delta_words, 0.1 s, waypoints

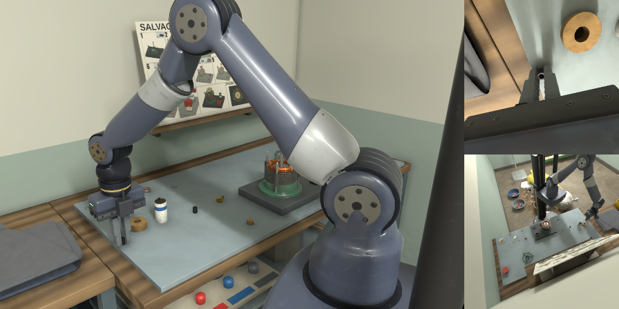R -252 486 754, 0 100 0, 75 0 66, 11. Base. Camera 514, 0 35 94, 100 0 0

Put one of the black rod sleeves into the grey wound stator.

R right 30 up 30 away 20 ccw 1 tipleft 1 close 11 B501501500
